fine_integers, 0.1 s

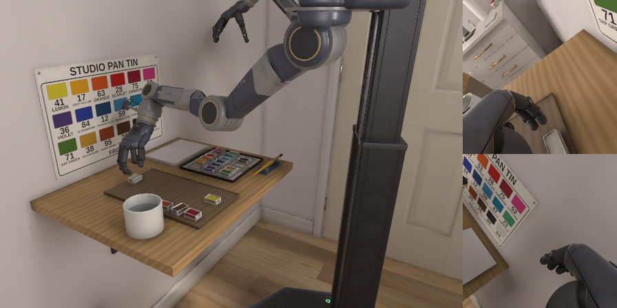R 366 -383 409, 0 0 -100, 100 0 0, 96, tips 15 -12 123, 21 106 124, 4 106 125, -13 107 122, -28 104 102. L 593 53 56, 0 1 -100, -27 -96 -1, 45, tips 15 -17 124, 24 -76 125, 6 -77 125, -10 -40 66, -22 -39 60. Base. Camera 117 965 495, 17 -91 -37, -98 -18 0
36615,-38312,40903,-22194,-22193,6,9600,1493,-1203,12307,2112,10563,12425,394,10632,12533,-1255,10667,12163,-2815,10435,10223,59309,5306,5560,-30978,4298,40,4475,1501,-1674,12408,2373,-7630,12526,625,-7669,12500,-970,-3990,6608,-2159,-3913,5951,0,0,0

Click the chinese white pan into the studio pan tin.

36586,-38334,40904,-22200,-22196,4,9600,1492,-1200,12307,2113,10562,12425,393,10631,12533,-1256,10666,12164,-2815,10434,10224,59428,5344,5485,-30919,4219,-68,4472,1505,-1656,12408,2398,-7554,12524,649,-7593,12493,-974,-3993,6623,-2142,-3913,5954,-13,15,0
